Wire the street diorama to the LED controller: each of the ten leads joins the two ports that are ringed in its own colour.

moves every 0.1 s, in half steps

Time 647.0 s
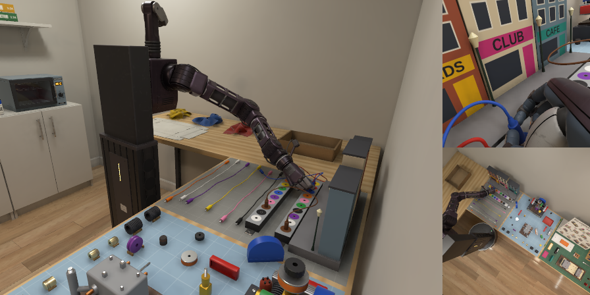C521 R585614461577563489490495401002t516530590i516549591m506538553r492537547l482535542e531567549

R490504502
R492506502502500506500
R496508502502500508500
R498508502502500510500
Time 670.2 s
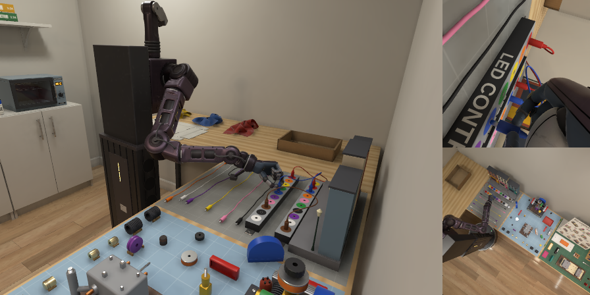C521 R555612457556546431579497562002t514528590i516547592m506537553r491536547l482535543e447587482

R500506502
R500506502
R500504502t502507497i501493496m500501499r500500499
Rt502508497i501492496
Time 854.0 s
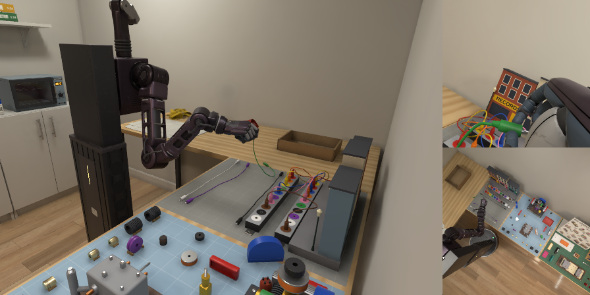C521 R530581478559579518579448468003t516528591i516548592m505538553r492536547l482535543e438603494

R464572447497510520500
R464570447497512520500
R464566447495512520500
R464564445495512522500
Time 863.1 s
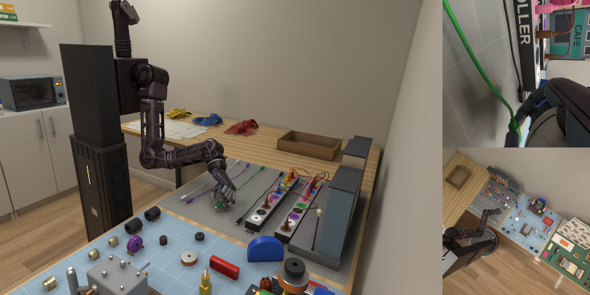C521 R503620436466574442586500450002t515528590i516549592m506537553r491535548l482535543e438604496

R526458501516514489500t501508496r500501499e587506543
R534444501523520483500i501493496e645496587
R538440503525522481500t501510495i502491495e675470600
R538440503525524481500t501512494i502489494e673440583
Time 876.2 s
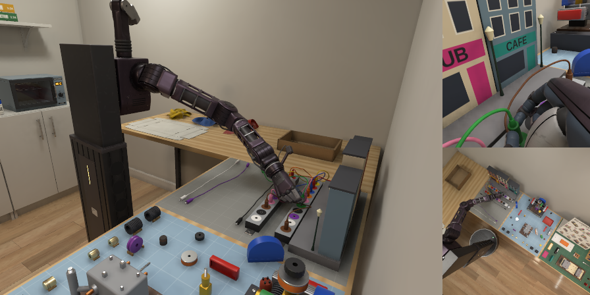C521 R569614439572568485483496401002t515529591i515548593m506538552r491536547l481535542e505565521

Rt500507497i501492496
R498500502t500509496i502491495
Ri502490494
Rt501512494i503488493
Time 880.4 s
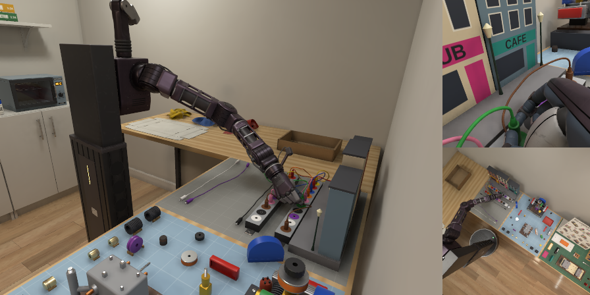C521 R569615438572568486484497401002t516529591i515548592m506538552r491536547l481535542e505565520

hold
R500506506
hold
hold
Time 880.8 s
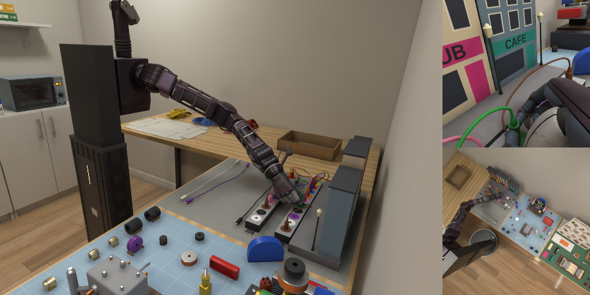C521 R569615438572568485484496401002t516529591i515548592m506538552r491536547l481535542e505565520

R500502504t500516491i503485490m500499501r500500501l500500501
R498500502t499508496i501493495m500499504r500498502
R498500502502498504500t499500499i500502498m500498507r500498507l501498504
R498498502502496510500t498496500i499505499m500500505r500499504l501498506
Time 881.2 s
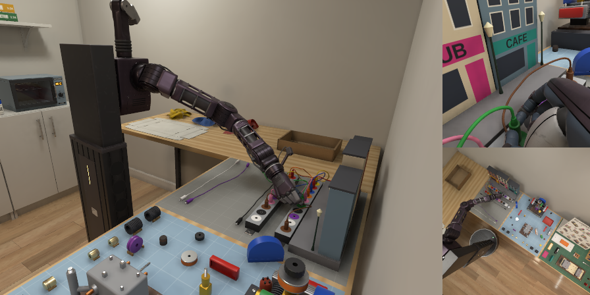C521 R569615438571569486484497401002t516529590i515549592m506537556r491535549l481534544e505565520

R498494502503492518500i499506500m500500505r500500503
R498490500503488524500t498496500m500501503r500500502
R498488500503486528500t500499500i500502500m500500504
R498488500503486530500i500499500r500500502l500500501
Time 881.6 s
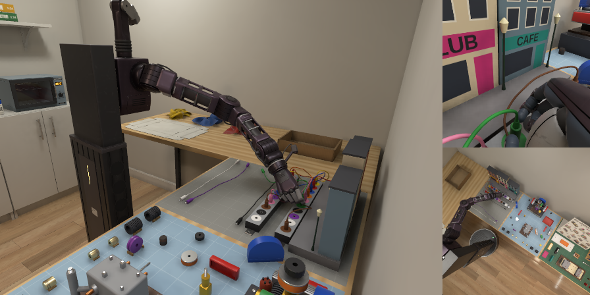C521 R569614439558582494494497400009t514525590i515555592m506537562r491534554l482533549e508558518

R498488498503486532500i500499500
R498490500503486532500r500500501
R498490500501486532500
R498490500501486532500r500499501
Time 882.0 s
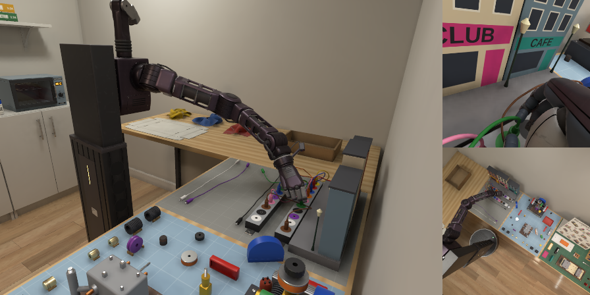C521 R568612438537593500504499400008t515525590i515554592m506537563r491534555l482533550e508555513

R498490500499486532500
R498490500499488528500
R498494502499490522500
R498494502500494514500
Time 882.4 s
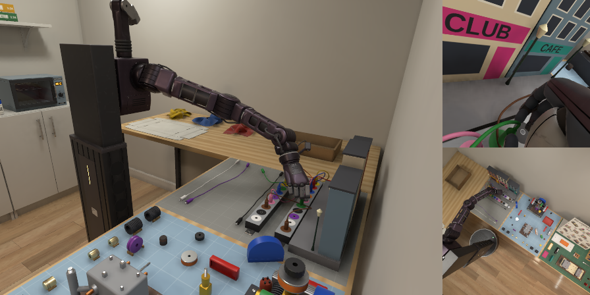C521 R568611438518598502513500401008t515525590i515554592m506537563r491534555l482533550e507554506

R498496502500496506500
hold
hold
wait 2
R492500500
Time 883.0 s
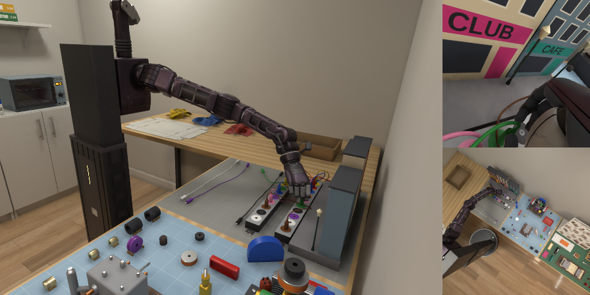C521 R568611438517599503514500401008t515525590i515554592m506537563r491534555l482533550e507554505

R486500496
R480504489
R476510487
R480520489
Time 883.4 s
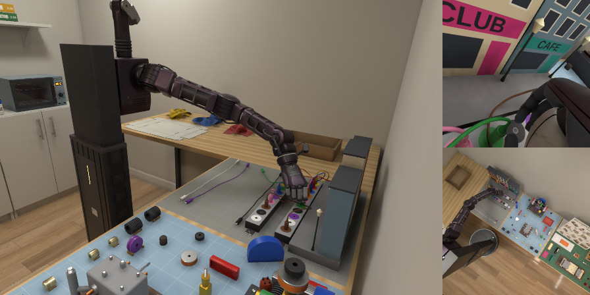C521 R565613436517598503514500401008t515525590i515554592m506537563r491534555l482533550e507555506

R490526496
R498528502
R502524506
R504512510
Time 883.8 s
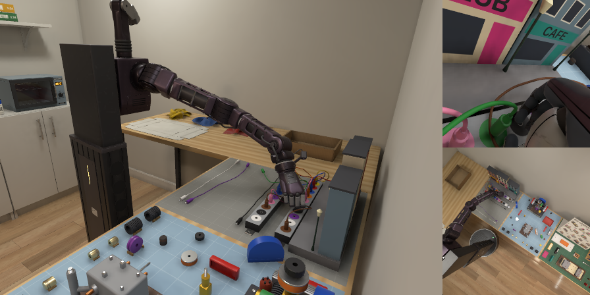C521 R564619435517598503514500401008t515525590i515554592m506537563r491534555l482533550e505558503

R504502514
R505496518
R505492518
R504482512
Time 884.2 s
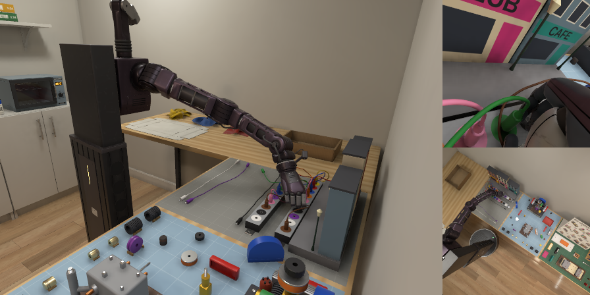C521 R566619438517599503514500401008t515525590i515554592m506537563r491534555l482533550e505558504

R500470504e510478510
R500466502
R502468500
R504478500
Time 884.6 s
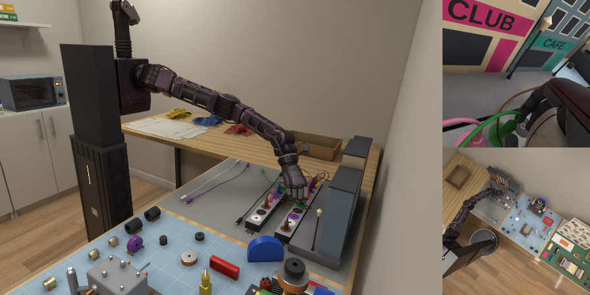C521 R567613439517598503514500401008t515525590i515554592m506537563r491534555l482533550e507554507

R504488498
R502494500
hold
hold
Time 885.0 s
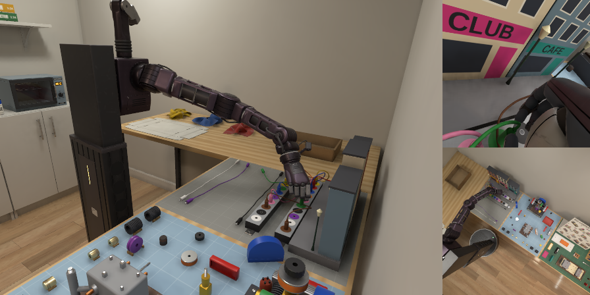C521 R568611438517599503514500401008t515525590i515554592m506537563r491534555l482533550e507553505

hold
R494498502498506502500
R490496504498514504500
R486496506500524506500
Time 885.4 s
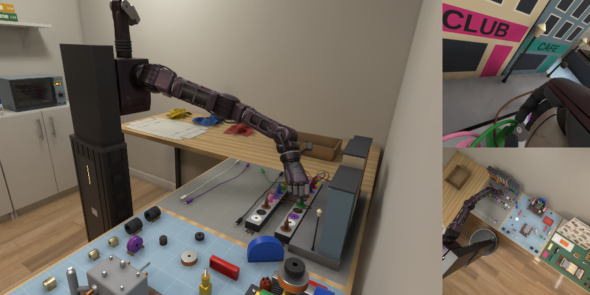C521 R567611438515599501507500400008t515525590i515554592m506537563r491533555l482533550e507554505

R482496507502532508500
R476494507500536508500
R474498509500536508500
R474508513500524506500
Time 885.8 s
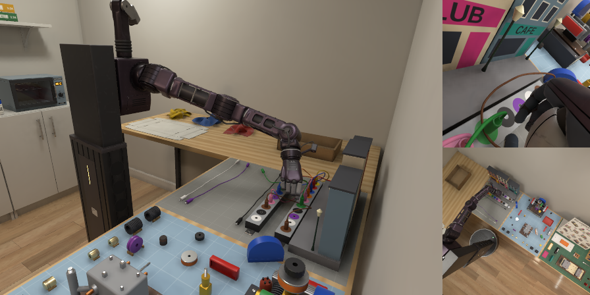C521 R563611439509600498482500402008t515525590i515554592m506537563r491533555l482533550e506554502

R474514513500512504500
R480514515
R486510510
R490506506
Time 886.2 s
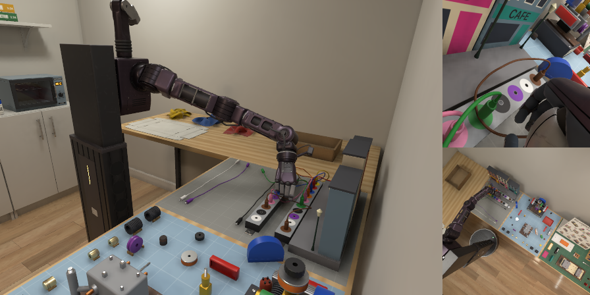C521 R559614442508600498479499402008t515525590i515554592m506537563r491533555l482533550e506557507

hold
hold
hold
R500502502
R500506502
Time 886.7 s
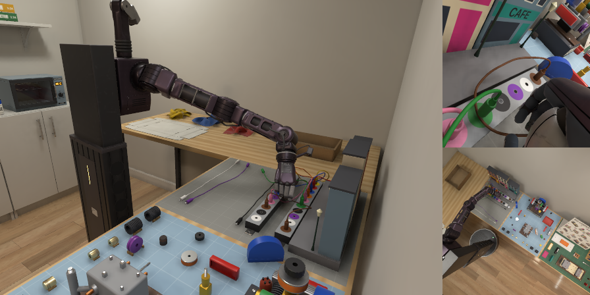C521 R559615442508600498479500402008t515525590i515554592m506537563r491533555l482533550e506557507

R500514502
R500518502
R500514502
R500510502
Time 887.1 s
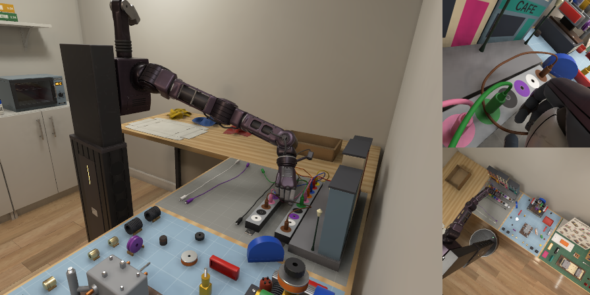C521 R560618442508600498479499402008t515525590i515554592m506537563r491533555l482533550e505558503

hold
hold
R496498504
hold
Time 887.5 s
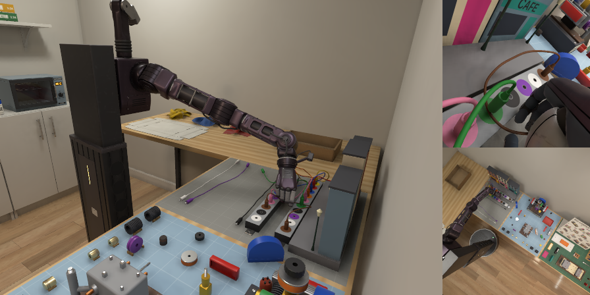C521 R560619442508600498479499402008t515525590i515554592m506537563r491533555l482533550e504558501

Rt500504500i501495500
hold
Ri501495500
Rt500502500i500495500
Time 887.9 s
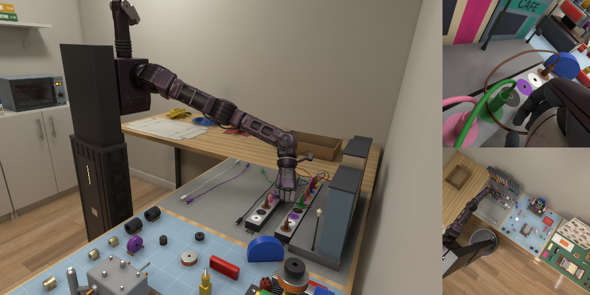C521 R560619442508600498479500402003t515528590i515550592m506537563r491533555l482533550e504558501

Rt500502500i500495500
Rt500502500i501495500
Rt500503500i501495499
Rt500504500i501495499
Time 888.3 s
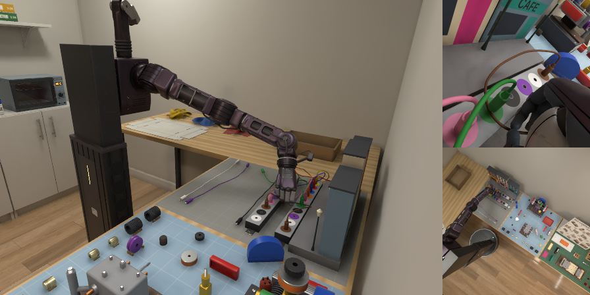C521 R560619442508600498479500402000t515531591i516544592m506537563r491533555l482533550e504558501

Rt500504500i501495499
Rt500505499
Rt500501499i500499499
Rt500505497i500495496m500500499r500500499
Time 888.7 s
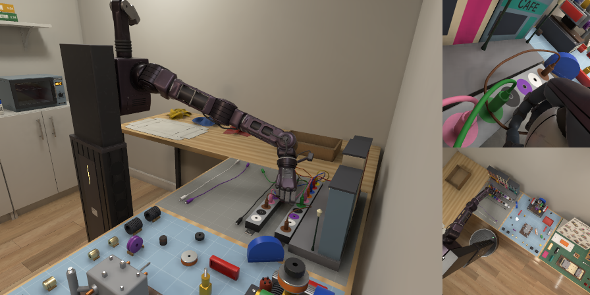C521 R560619442508600498479500402000t515532592i517543593m506537563r491533555l482533550e504558501

R496496504t500508495i500492494m500500497r500500498l501500498
R498496506t500510495i501491494r500500497
R500496508m500500497
R504496510t500509495m500500497r500500498l501500498
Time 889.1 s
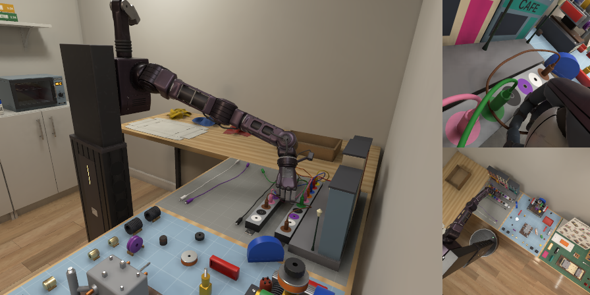C521 R561619443508600498479500402000t515532591i517542592m506537559r492533553l482533548e504558502

R506496514r500500498
R507494516m500500497r500500498l500500498
R507490518r500500498l500500498
R506486514m500500497r500500498
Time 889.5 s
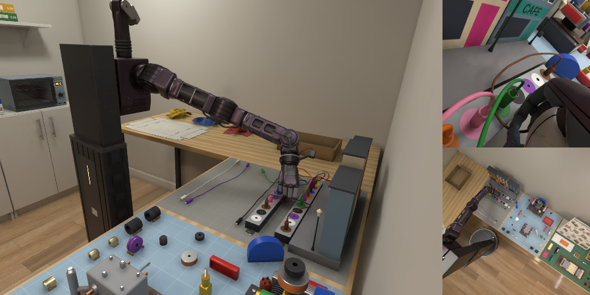C521 R563618445508600498479499402000t515532591i517542592m506537556r492533550l482533545e504557499

R502484512r500500498l500500498
R498482506m500500498r500501498l500501498
R498482506m500501498
Rr500501499
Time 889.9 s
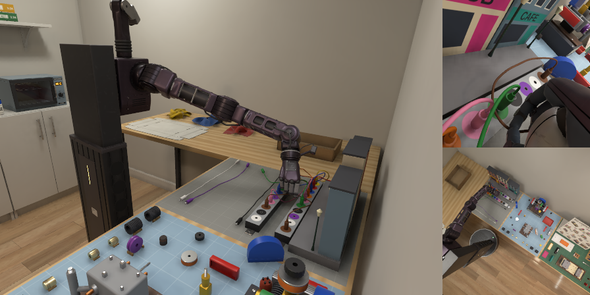C521 R564614446508600498479500402000t515532591i517542592m506538553r492534548l482534543e506556503

Rr500501499l500501499
hold
Rr500501499
hold
Rr500501499
hold
R494496504
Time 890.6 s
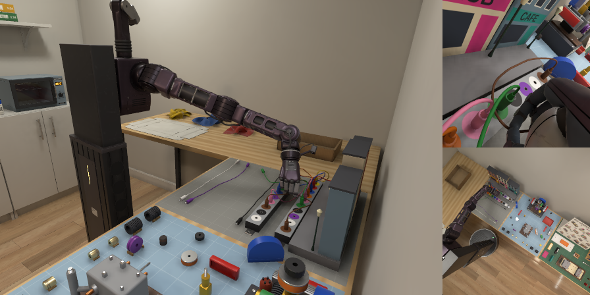C521 R564614446508600498479500402000t515532591i517542592m506538553r492536547l482535542e506556504

hold
hold
hold
R496498500
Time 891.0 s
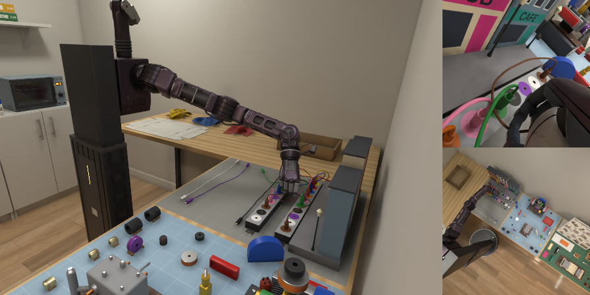C521 R563614446508600498479500402000t515532591i517542592m506538553r492536547l482535542e506556505

R494498496
R490498492
R488498490
R486496490
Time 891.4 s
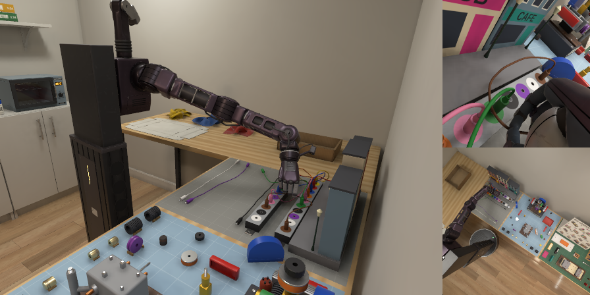C521 R562614444508600498479499402000t515532591i517542592m506538553r492536547l482535542e506556505

R486496488
R490498492
R492498494e500492492
hold
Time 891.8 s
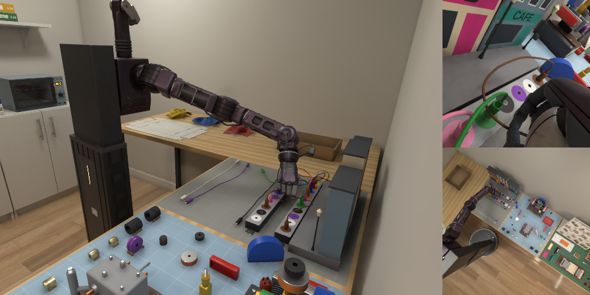C521 R561614442508600498479500402000t515532591i517542592m506538553r492536547l482535542e506556505

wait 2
Rt501508496i501493495m500500501r499500501l500500501
Rt500502497i500500497m500499504l501499503
Rt500495499i499508499m500500505r500499505l501498506
Rt500493500i499511500m500499507r500498507l500499504
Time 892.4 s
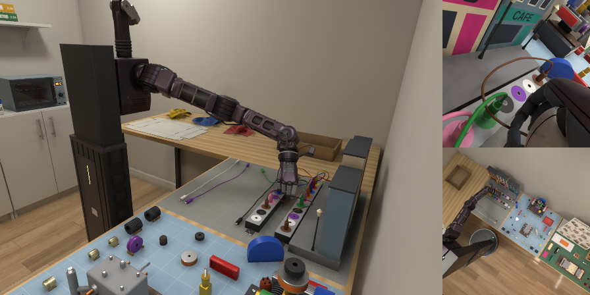C521 R561614442508600498479499402000t515532590i516545591m506537556r491535549l482534545e506556505

Rt500492501i498510501m500499506
Rt500496501r500499504l500500501
Ri500501500l500500501
Rl500500501
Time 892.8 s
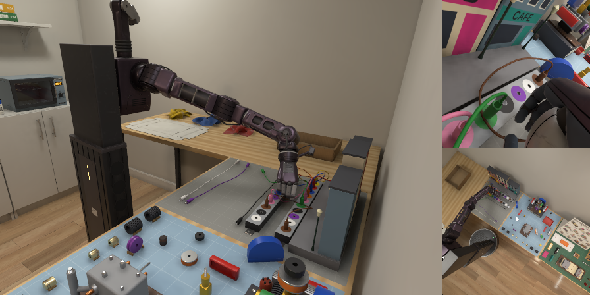C521 R561614442508600498479499402008t515525591i515554592m506536562r492533555l482533548e506556505

R496494502l500500501
R498490502
R500486502l501500501
R500478498500498498500
